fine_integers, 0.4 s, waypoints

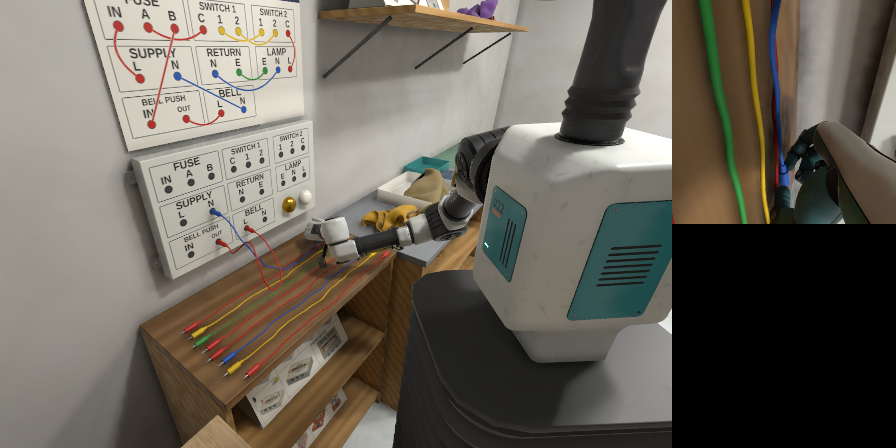R 326 -641 803, -32 -70 -64, 90 -44 3, 8, tips 15 30 106, 18 63 108, 7 43 74, -10 40 66, -21 39 60. Base. Camera 320 383 1404, -4 -88 -47, -100 4 0
32551,-64107,80301,21169,13006,-9600,765,1532,3026,10642,1815,6260,10791,658,4321,7442,-1003,3990,6624,-2143,3893,5981,0,0,0

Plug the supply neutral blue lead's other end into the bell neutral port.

32580,-64048,80154,21245,13024,-9496,530,1727,2911,10646,1857,5482,10797,657,4327,7458,-1007,3981,6621,-2107,3911,5948,15,7,7
